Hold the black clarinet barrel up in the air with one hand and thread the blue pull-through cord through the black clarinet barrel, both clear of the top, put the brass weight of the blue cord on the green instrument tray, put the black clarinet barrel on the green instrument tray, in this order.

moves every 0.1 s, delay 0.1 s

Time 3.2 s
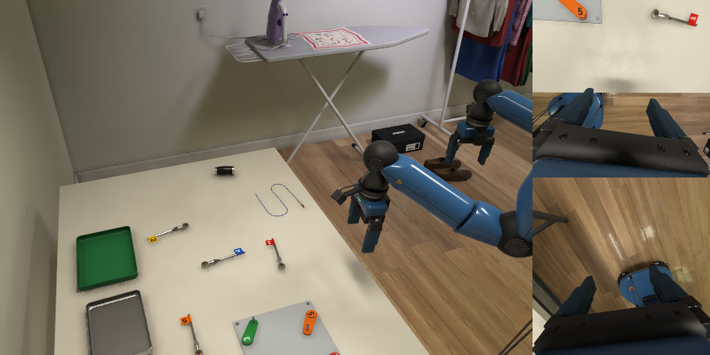C533 R650690559496600504600504507094e706641499 L554691473492600504482494598094e627659437

hold
B501499501
B503497505
B505494509
B507491513
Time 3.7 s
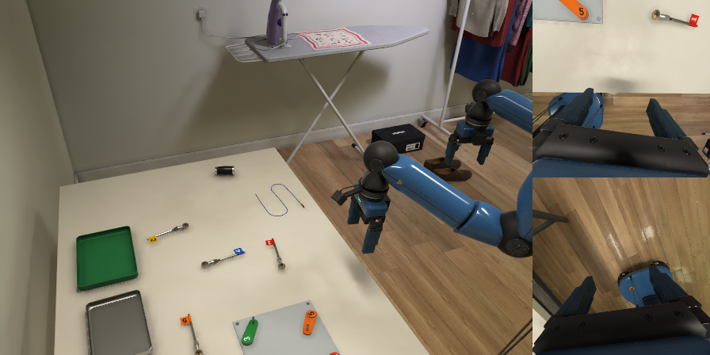C533 R649690559496600504600503508094e706641499 L554691472492600504481494598094e627659437

B510488518
B513485523
B516482527
B518479531
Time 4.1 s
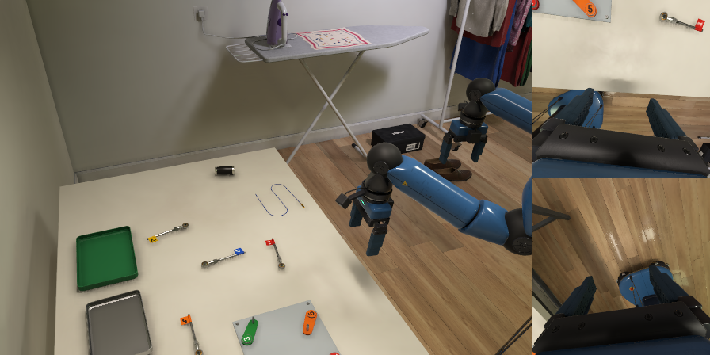C533 R644690563496600503599504515094e706641508 L557691470491600504474494596094e632659440

B521477536
B523475539
B525472543
B527470546
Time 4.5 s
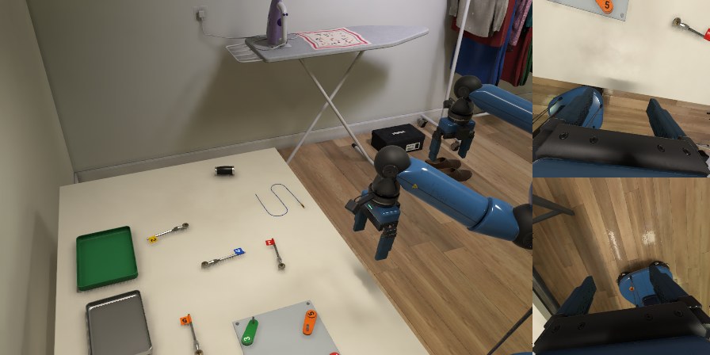C533 R637690567496600503597504525094e704641517 L560691466491600503464494593094e636659443

B529468550
B531466553
B533464556
B535463559
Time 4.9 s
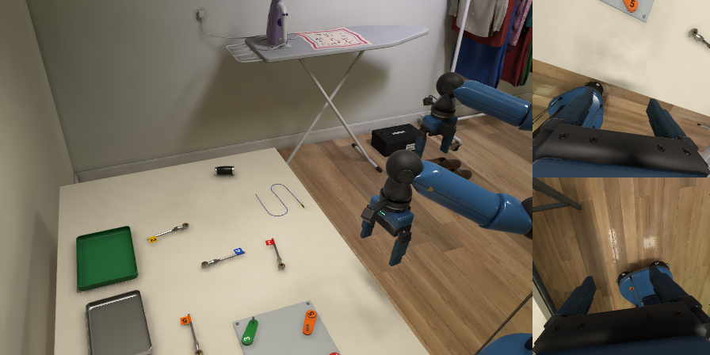C533 R626690573495600502592504540094e700641533 L565691461491600501450494586094e644659450

B536461561
B538459564
B539459566
B540458567
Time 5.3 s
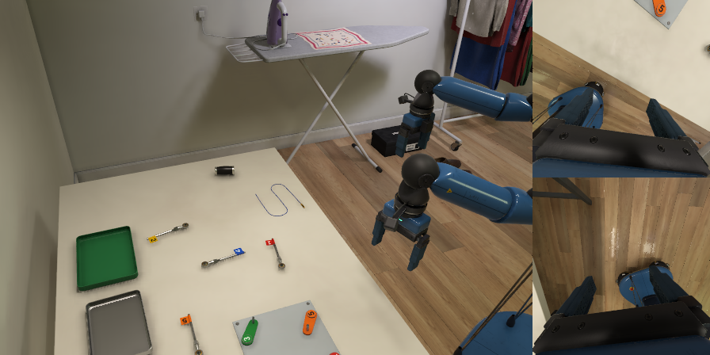C533 R611690577495600501582504557094e691641553 L573691455491600499434494575094e652659460

B541457568
B542456569
B542456570
B542455571
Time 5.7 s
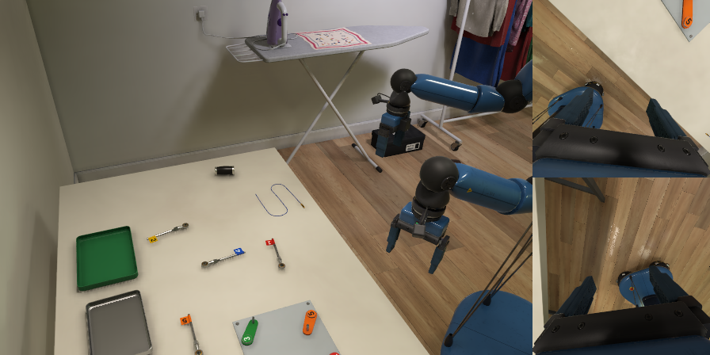C533 R593690579495600500568504573094e677641571 L582691452491600497420494559094e659659473

B542455571
B543455571
B542456571
B542456571
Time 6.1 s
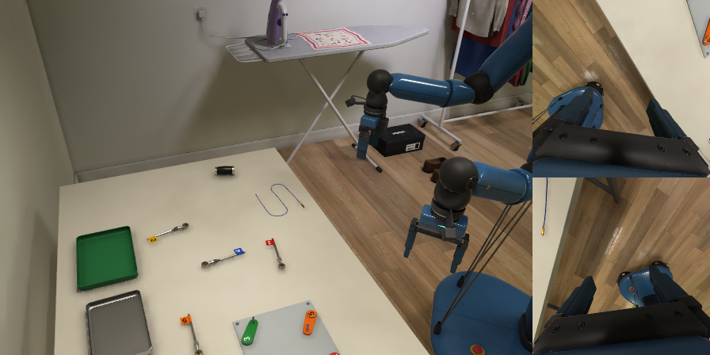C533 R573690576495600499548504588094e654641591 L593691450492600495408494538094e663659491

B541457569
B541457567
B539458566
B538459564
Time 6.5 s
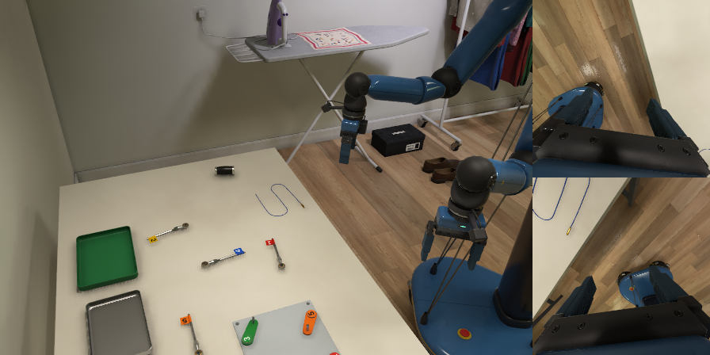C533 R559690570495600498531504595094e638641599 L602691450493600494402494520094e663659502

B537461562
B536462560
B534463558
B531465555
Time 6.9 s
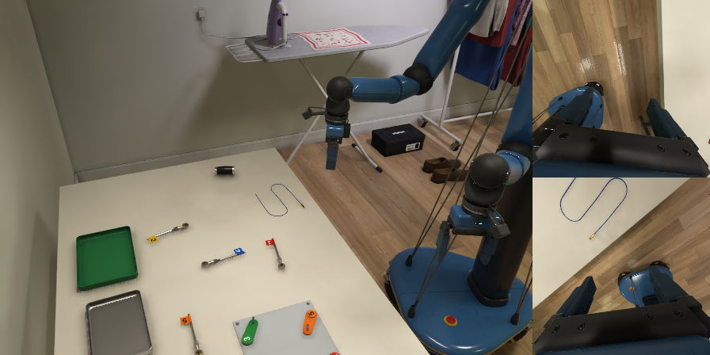C533 R545690562496600497513504599094e618641605 L611691452494600493400494501094e661659515

B530467552
B528469548
B526471544
B524474541
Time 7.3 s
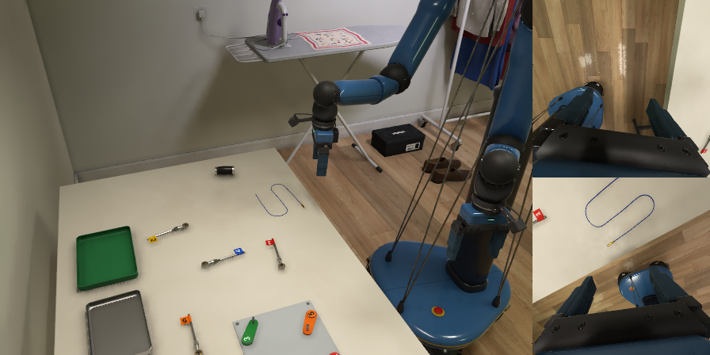C533 R536690554496600496497504600094e600641608 L618691455495600492401494486094e657659525

B522476537
B519478533
B516481529
B514484525
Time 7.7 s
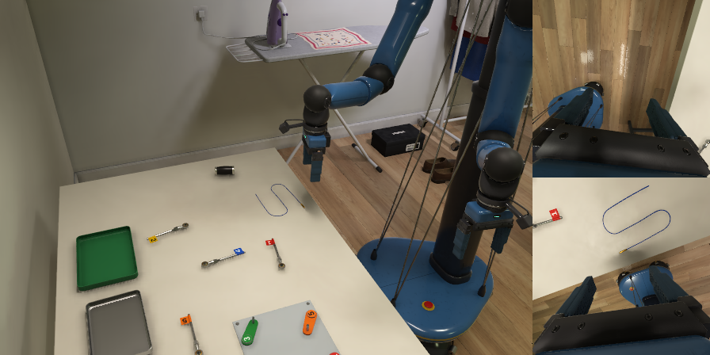C533 R529690546497600496485504599094e585641607 L622691458497600491404494474094e653659533

B511487520
B509489516
B507492512
B504496507
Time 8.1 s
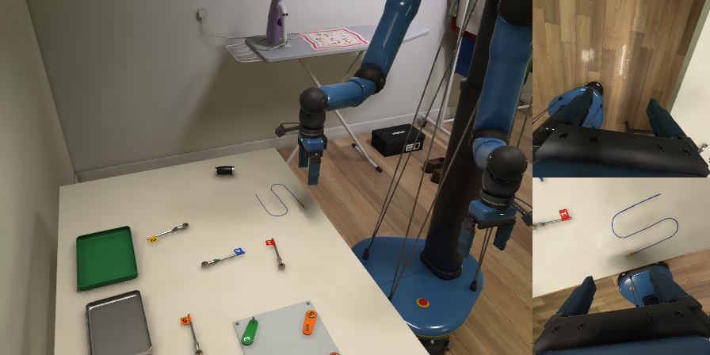C533 R527690543497600496480504598094e580641607 L624691459497600491405494469094e651659536

hold
hold
R501499500500500500481 L500499501
R497498503499500502500 L493498506499500501500
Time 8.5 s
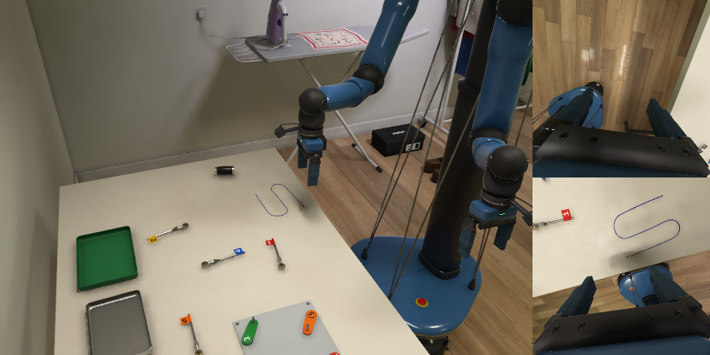C533 R527690542497600496479504598094e579641606 L625691459497600491405494468094e651659536

R491496507497501503500 L485496512498501501500
R486494512496502505500 L475494519498502501500
R482492515496502506500 L468492524498502502500
R480490517495502507500 L463491529498503504500
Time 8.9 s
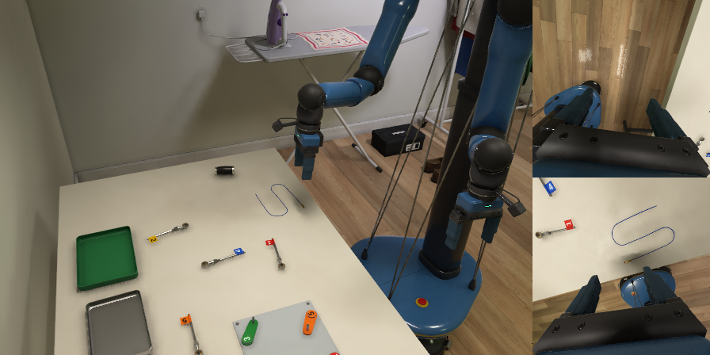C533 R523688546491599492481507598075e579643609 L616689466495599489405492470094e651659539

R478490518495502508500 L459490532498504504500
R478489519496502508500 L458490533498504504500
R477489519497503507500 L457489533499504505500
R477489519498503507500 L457489533500504505500
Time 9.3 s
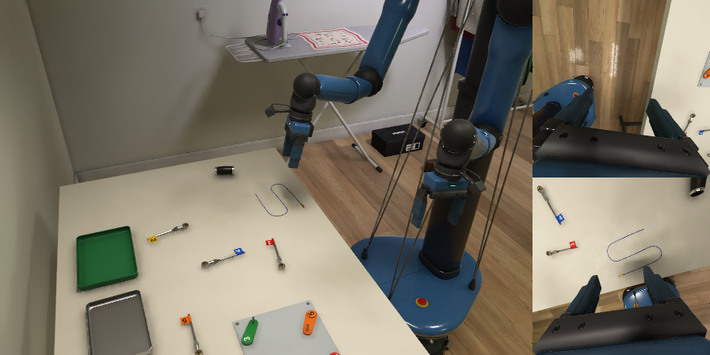C533 R513683554479597485483511598075e580647616 L598684480489598485404486476094e651659544

R478490520498503507500 L457490533500504505500
R477490520498503507500 L457490533500504505500
R478489520499503507500 L457489533501504505500
R478489520499502507500 L456489533502503505500
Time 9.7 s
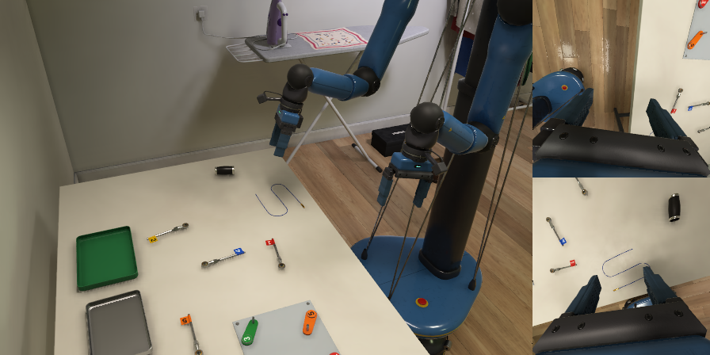C533 R502678563468593484487513598075e579648621 L577679496481597486404478482094e647659544

R478489520499502506500 L456490534502502504500
R478489520500503506500 L457490534502502504500
R477489520500503506500 L457490533503501504500
R477489520500503506500 L457490533504500503500
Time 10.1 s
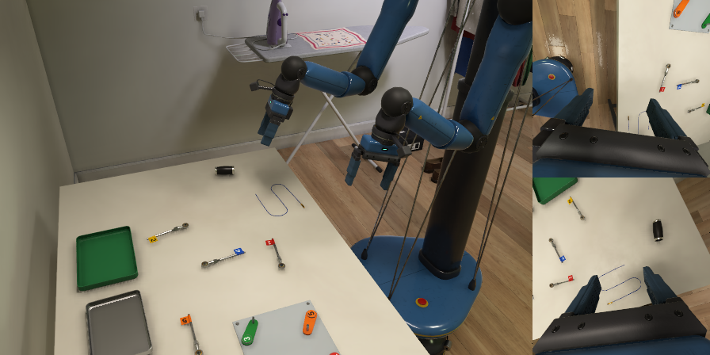C533 R492674572459590484489512599075e578649625 L558675511475596489405473484094e638658543

R478489520501503506500 L457490534504499502500
R478491520502502506500 L458491534504498501500
R478492521502502505500 L458492534504497500500
R479493521502503505500 L458493534505496499500
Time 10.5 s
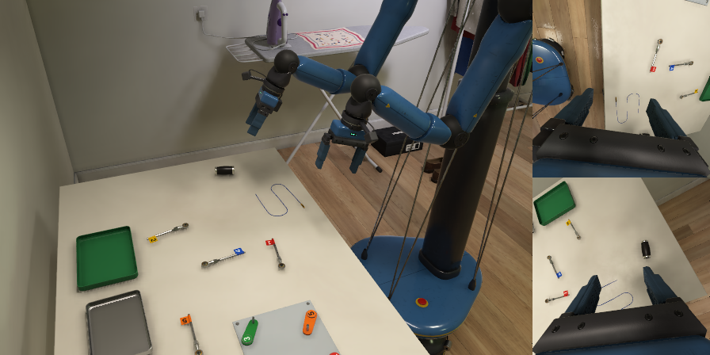C533 R482670581451586488492510599075e575648627 L539671526474596494406474479094e623654544

R478494521502502505500 L458495534505495497500
R478496521503502504500 L459497534505493495500
R479497521504502503500 L460497534504492493500
R481498520504501503500 L464498531503492491500
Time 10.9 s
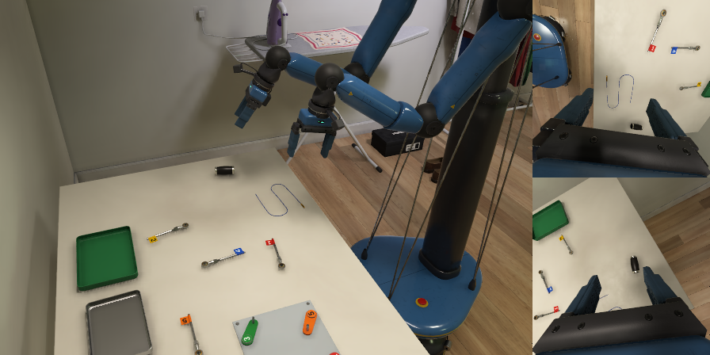C533 R472668591445583493495505600075e571647628 L521670542483598498407483468094e605644547

R483499518504501503500 L469499527503493489500
R487499513503501502500 L476499521502494489500
R491498509 L484499514501495491500
R496499505501500501500 L492499507
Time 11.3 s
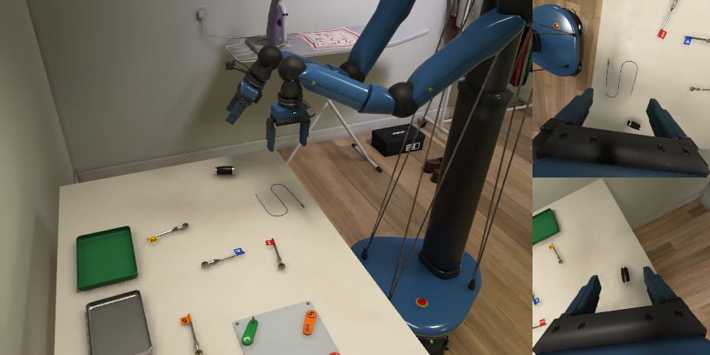C533 R466667597443582497495501600075e569646629 L511670551497600500408498460094e591634550

hold
L501499499500500500500
R501499499
hold
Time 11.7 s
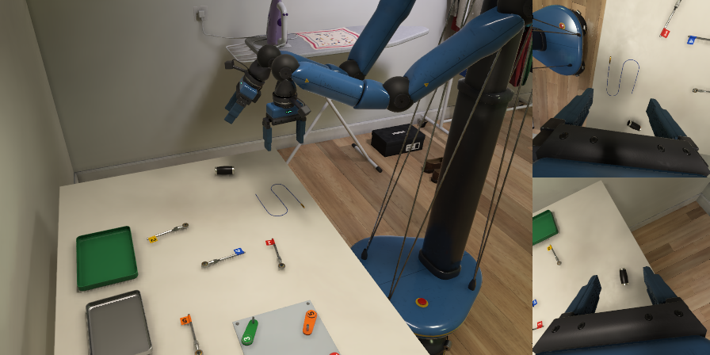C533 R466667597442582498495500600075e569645629 L510670552500600500409500459094e588630551

hold
hold
R500501500 L500501500
R500505500e499506500 L501506500e500507500
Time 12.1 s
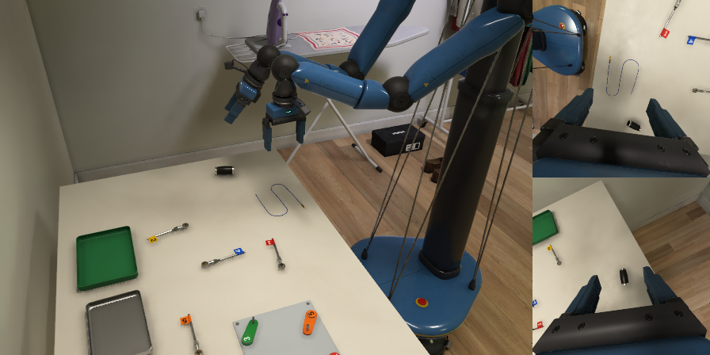C533 R465668597442582498495500600075e569645629 L510670552500600500409500459094e588630551

R501512500e499513500 L501513500e500514500
R501519500e500519500 L500519500e500519500
R500524500e501521500 L499523500e501521500
R500525500e501521500 L500525500e501522500
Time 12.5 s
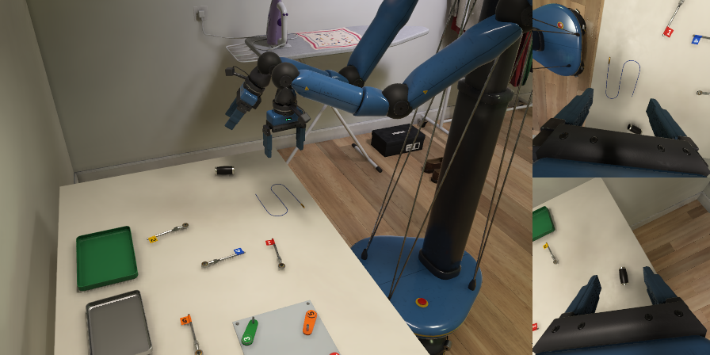C533 R466676597443582498495500600075e569653630 L510678552500600500409500459094e588637551

R500522500e500520500 L500522500e501521500
R500519500e499520500 L501519500e500520500
R500518500e499520500 L501518501e500520500
R500518500e499520500 L500519501e500520500
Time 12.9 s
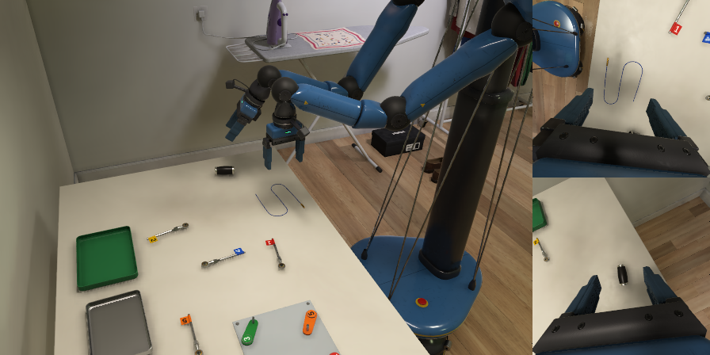C533 R465684597443582498495500600075e569660630 L510687552500600500409500459094e588644551

R500521500e500520500 L500521500e500521500
R500520501e500520500 L500520500e500521500
R501519501e500520500 L500519500e500520500
R501519500e500520500 L500519500e500520500
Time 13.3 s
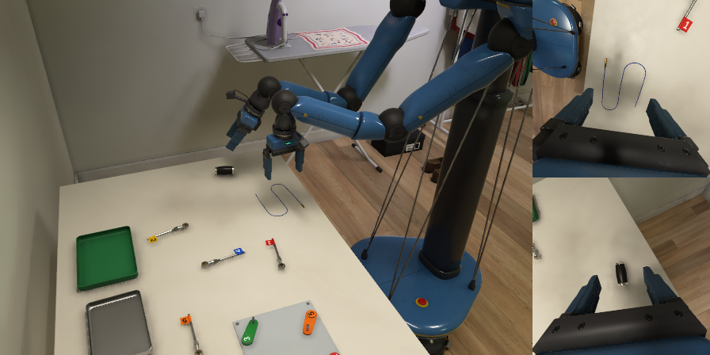C533 R465693597443582498495500600075e569669630 L510696552500600500409500459094e588653551

R500520500e500520500 L501519500e500520500
R500518500e499519499 L501517500e500520500
R500512500e498518499 L500513500e499518500
R500506500e498511499 L500507500e499511500
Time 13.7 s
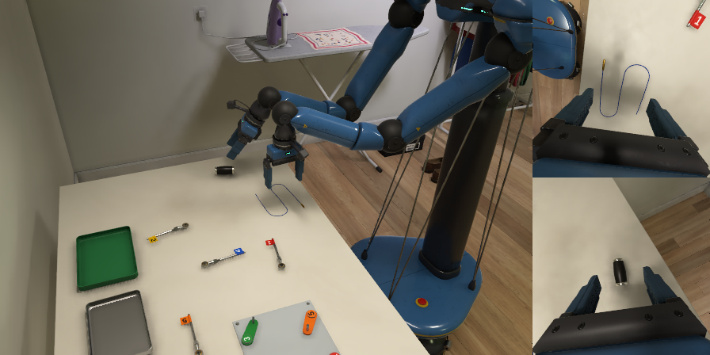C533 R465702597442582498495500600075e569680629 L510704552500600500409500459094e588664551

hold
R501499500
hold
hold
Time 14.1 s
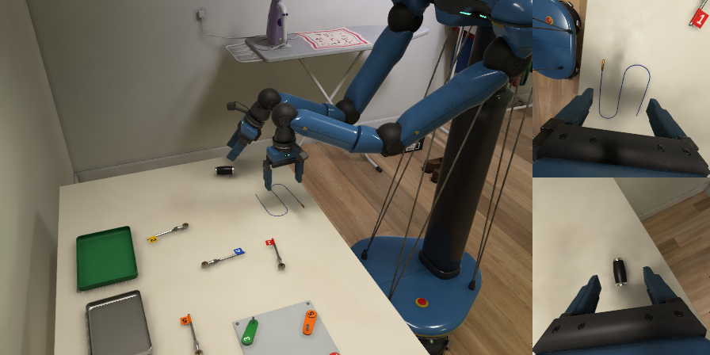C533 R466702597442582498495500600075e568680629 L510705552500600500409500459094e588665551

R497506498500500500483 L500506500500500500460
R494512496 L499512499500500500460
R490518495 L499518499500499500460
R488522494 L499522499500499500460
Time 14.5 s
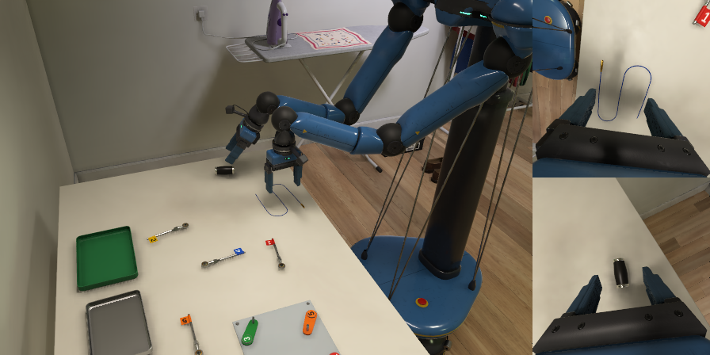C533 R464706596442582498496500600065e568680629 L510708552500600500409500459078e588665551

R489523494500499500500 L500523499500499500460
R491521496 L500521500500500500471
R494517499 L500516500
R496511500 L500511500
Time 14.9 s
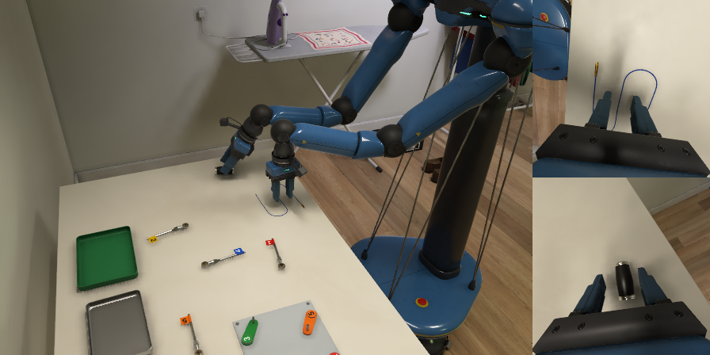C533 R459717594443582497495500600058e565678628 L509719551500600500409500458028e589666551

R499505500 L500506500
R500501500
hold
hold
hold
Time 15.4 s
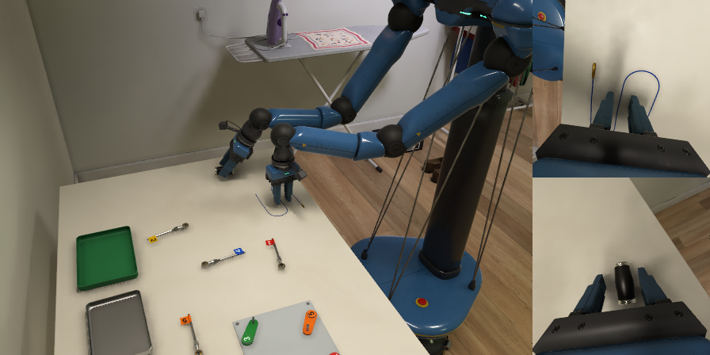C533 R458718594443582497495500600058e565678628 L509720551500600500409500458028e589666551

R500500500
R500502500 L500502500
R500504500 L500504500
R501506500 L500505500
R501506500 L500505500
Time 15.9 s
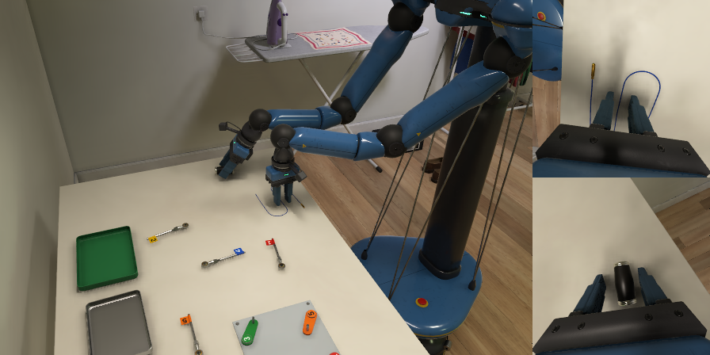C533 R458719594443582497495500600058e565678628 L509722551500600500409500458028e589666551

R500505500 L500505500
R500505500 L501506500
R500500500 L500500500
hold
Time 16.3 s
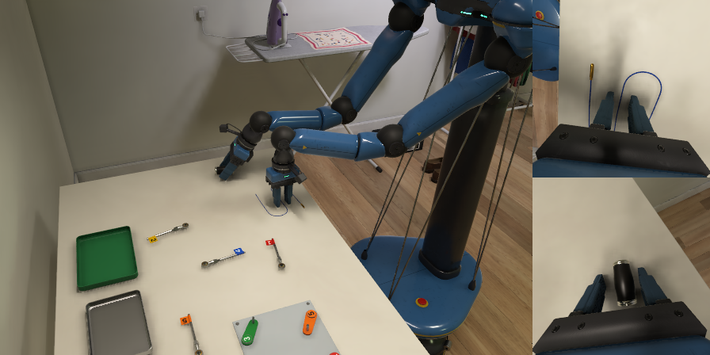C533 R458721594442582497495500600058e565678628 L509723551500600500409500458028e589666551

hold
hold
hold
hold
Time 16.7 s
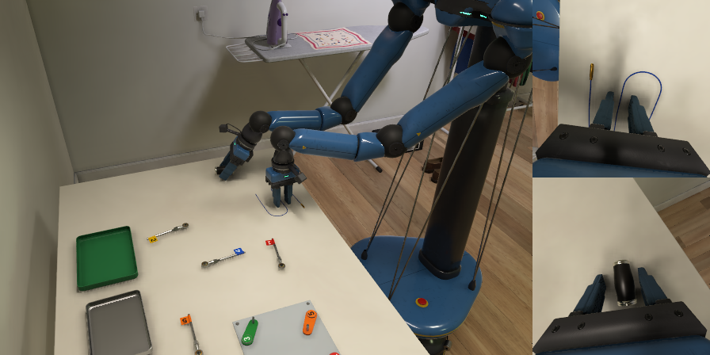C533 R458721594443582497495500600058e565678628 L509723551500600500409500458028e589666551

R500499500500500500460 L500500500500500500472
R500499500500500500460 L501501500
R500499500500500500460
R500500500500500500460
R499500500500500500462
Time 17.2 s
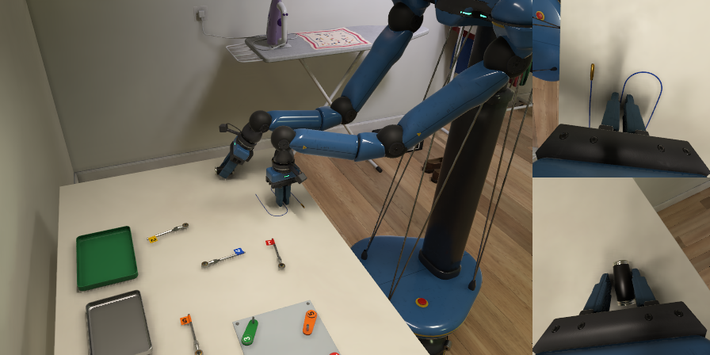C533 R458720594443582497495500600032e565678628 L509723551500600500409500458005e589666551

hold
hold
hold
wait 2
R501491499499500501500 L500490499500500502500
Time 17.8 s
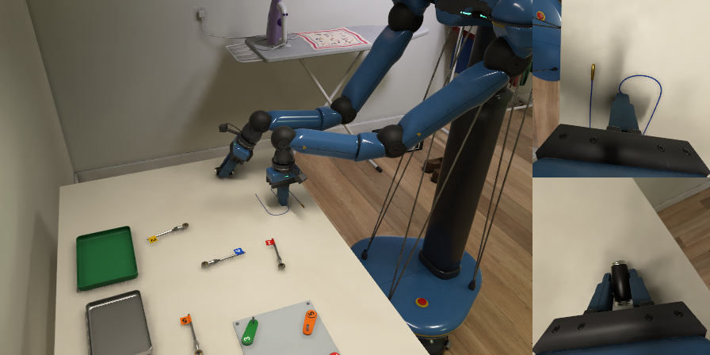C533 R458720594443582497495500600030e565678628 L509723551500600500409500458000e589666551

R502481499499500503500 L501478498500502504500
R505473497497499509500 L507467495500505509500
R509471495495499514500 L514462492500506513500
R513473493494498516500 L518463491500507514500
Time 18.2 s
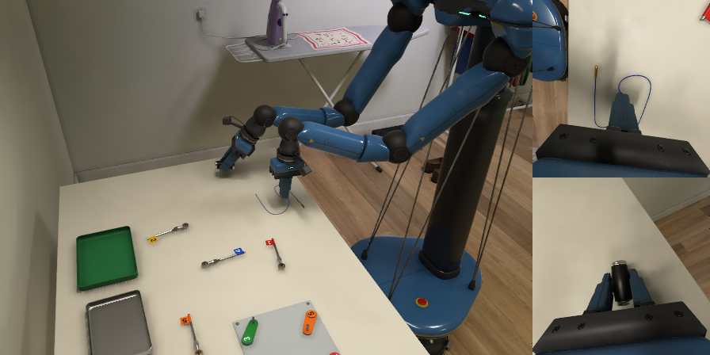C533 R460710593433574493493504600032e571682630 L512710549487599500408488463000e597674550

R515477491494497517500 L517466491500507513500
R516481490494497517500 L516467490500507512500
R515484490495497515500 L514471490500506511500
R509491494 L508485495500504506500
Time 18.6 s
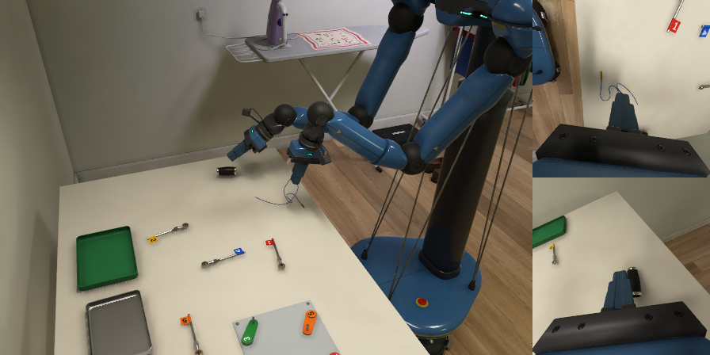C533 R466702589419557485488510599000e581687633 L519697546470595502408472472000e605679548

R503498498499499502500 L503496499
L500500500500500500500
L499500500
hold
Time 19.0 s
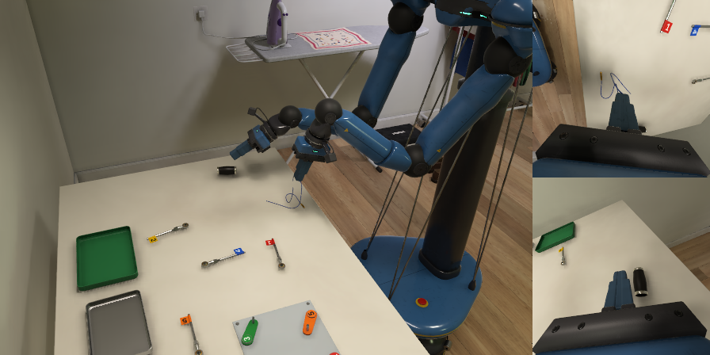C533 R467701588417553483486511598000e585689634 L520694545467594503409469474000e607681547

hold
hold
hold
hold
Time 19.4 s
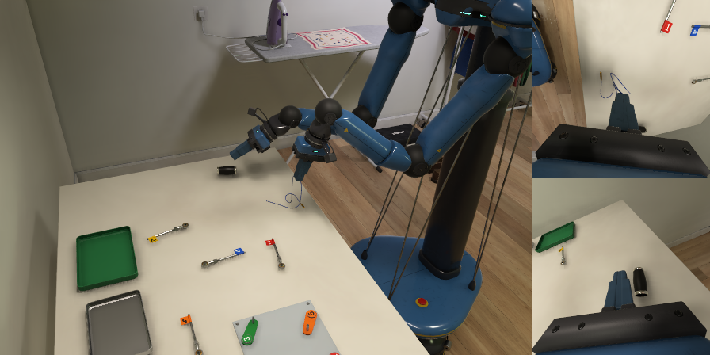C533 R468701588417553483486511598000e585689634 L520694545467594503409469474000e607681547

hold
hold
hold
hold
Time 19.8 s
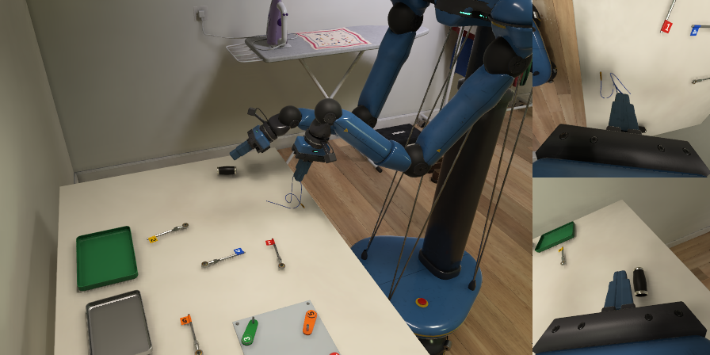C533 R468701588417553483486511598000e585689634 L520694545467594503409469474000e607681547

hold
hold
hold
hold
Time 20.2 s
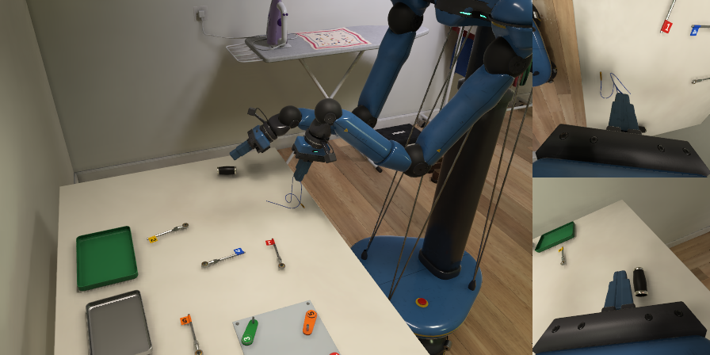C533 R468701588417553483486511598000e585689634 L520694545467594503409469474000e607681547

hold
hold
hold
R498502503502500495540
R496506506504501491540
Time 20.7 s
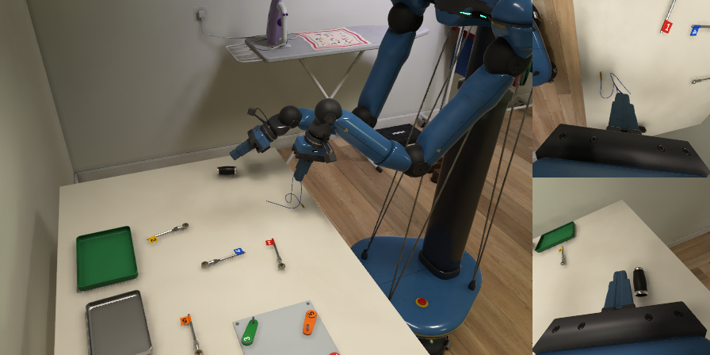C533 R467701589419556483486510599000e584689634 L520694545467594503409469474000e607681547

R495507507504501490540
R496507507504501489540
R496506507504501489540
R496507507504501489540
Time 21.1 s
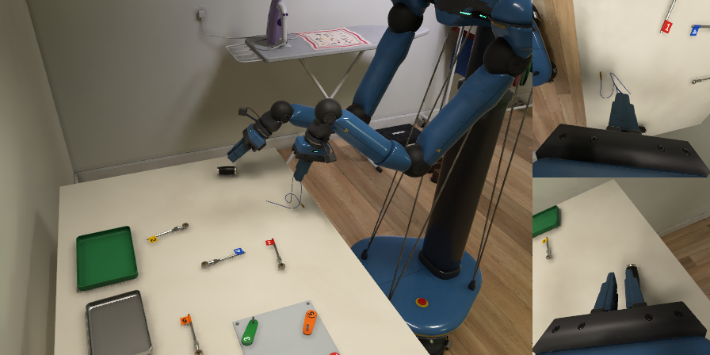C533 R465704591427567488489506599025e579686632 L520694545467594503409469474000e607681547

R496509506504501489530
R496511505504501490500
R496514503504501491500
R495517502503501493500
